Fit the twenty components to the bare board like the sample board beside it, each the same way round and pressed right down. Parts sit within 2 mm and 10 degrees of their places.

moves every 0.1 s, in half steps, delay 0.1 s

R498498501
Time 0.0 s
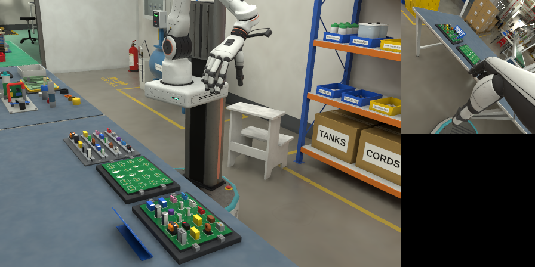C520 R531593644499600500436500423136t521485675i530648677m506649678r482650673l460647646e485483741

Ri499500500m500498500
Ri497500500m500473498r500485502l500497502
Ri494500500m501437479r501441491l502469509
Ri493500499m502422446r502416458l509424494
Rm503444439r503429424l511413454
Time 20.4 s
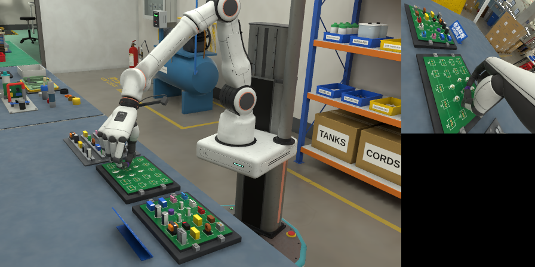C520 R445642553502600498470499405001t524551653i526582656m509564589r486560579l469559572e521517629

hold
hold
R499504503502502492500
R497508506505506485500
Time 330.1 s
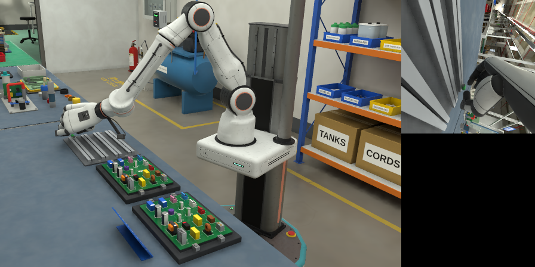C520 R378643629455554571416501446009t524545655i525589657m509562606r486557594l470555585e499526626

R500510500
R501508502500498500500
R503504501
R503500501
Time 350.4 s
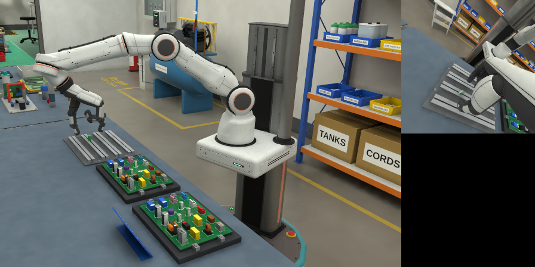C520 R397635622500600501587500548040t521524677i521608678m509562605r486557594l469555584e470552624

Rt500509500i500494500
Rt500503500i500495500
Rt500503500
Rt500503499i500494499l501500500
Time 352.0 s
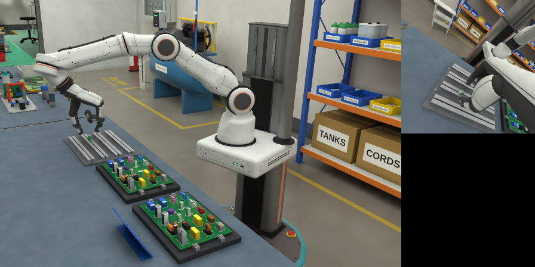C520 R397635622500600501588500548025t521534677i522599678m509562606r486557594l470556585e470552624

R503528501t500505500i500495500
R503522501t500504500i500494500
R503510501t500504500
Rt500504500i500494500
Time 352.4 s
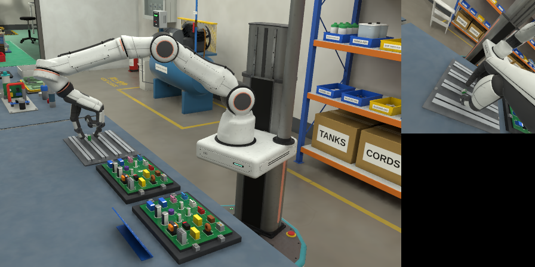C520 R397640622500600501588500547016t521540677i522592678m509562606r486557594l470556585e469554624

Rt500504500i500494500
Rt500504500i500494500
Rt500504500i501494500
Rt500504500i501494500
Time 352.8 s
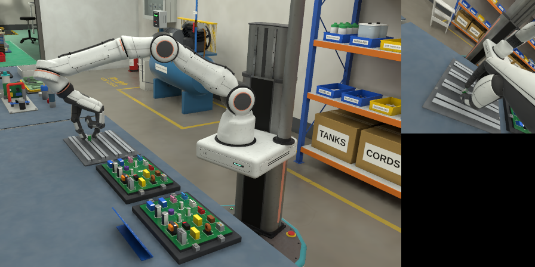C520 R397640622500600501588500547007t522545677i522585678m509562606r486557594l470556585e469553624

Rt500504500i501494500
R503498501t499504500i500494500
Rt499504500
Rt500503499i501495498r500500499
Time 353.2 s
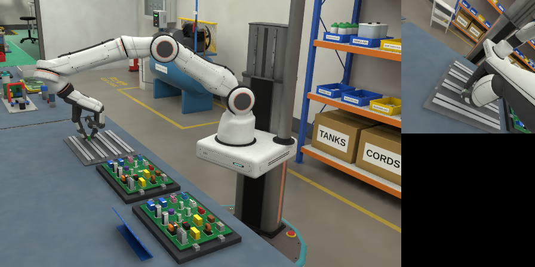C520 R397640622500600501588500547001t521549677i523580679m509562606r486557594l470556585e469553624

Rt501510496i502488495m500500496r500500496l501500497
Rt502518494i503481492m500499495
R503496501t502520493i503480492r500500496l501501496
R503490501t502519494m500500495r500500496l501501496
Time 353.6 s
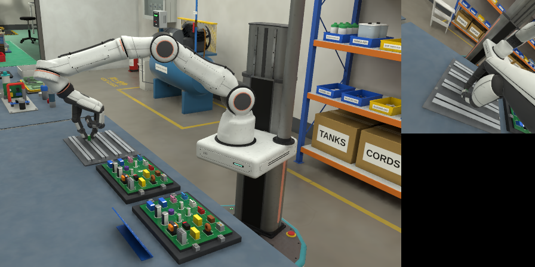C520 R397640622500600501588500547000t521550676i523578678m509561602r486557591l470556582e469553624

R505478497501496502500m500500495r500500496
R510462490501488502500r500501496l500501497
R521454476500472500500m500500496r500501496l500501497
R536460461501450497500t503519494m500500496r500501496l500501497
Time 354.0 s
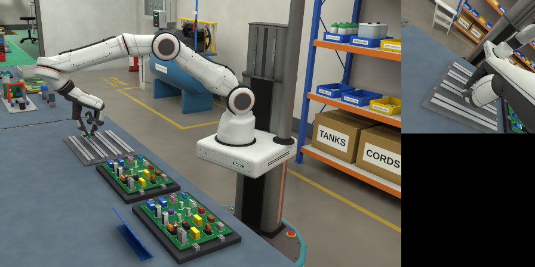C520 R398635621499600501585500553000t521550676i523578678m509561597r486558586l470557578e473548622

R547474446502432499500
R556488436502420499500m500500496r499501496l500501497
R562494430502412499500
R562496430502412499500m500501497r499502498l500501497
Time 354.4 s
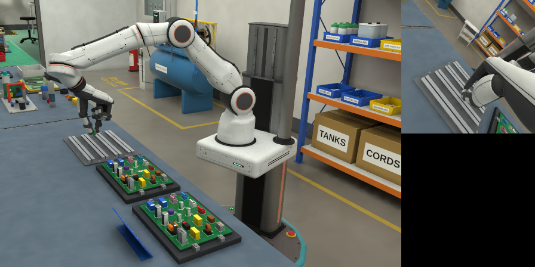C520 R408631609500600501546499589000t521550676i523578678m509562592r486558581l469558574e491533616

R562496430502412499500
R560498431499412498500m500502498r500502499
R560498431499412498500
R560496431500412500500
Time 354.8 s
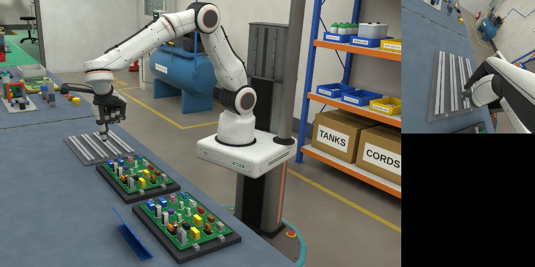C520 R421631594501600501481499598000t521550676i523578678m509564589r486560580l469559572e511522617

R560496431498412501500
R558496432497412499500
R557496435497414499500
R556496433497414499500
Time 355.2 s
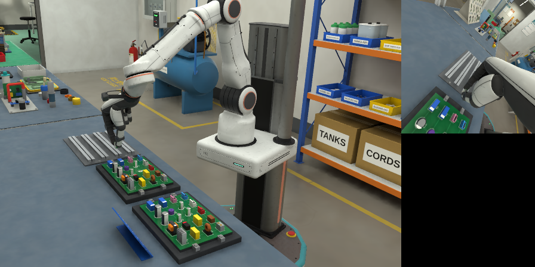C520 R434630578501600502423499564000t521550676i523578678m509564589r486560580l469559572e528516626

R558496432497412499500
R556496433496412498500
R555498434495414498500
R550502437495420498500
